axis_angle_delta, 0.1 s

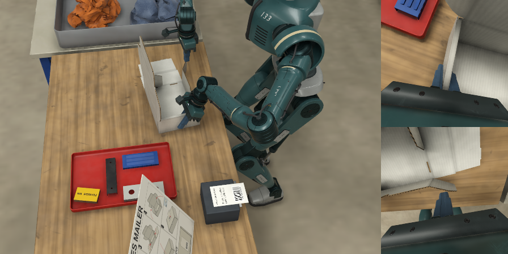R 383 -83 900, 1 1 -100, 10 -100 -1, 0. L 460 206 826, 49 5 -87, 11 -99 0, 9. Base. Camera 625 1286 2112, -12 -63 -77, -98 18 0

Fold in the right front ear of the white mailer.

right position: -3.4 1.2 -3.1; rotation: -0.27 0.96 -0.01 0.5; gripper: 0.0
left position: 0.0 0.1 -1.1; rotation: 0.22 -0.64 0.74 0.6; gripper: 0.0
base: 0.0 0.0 0.0
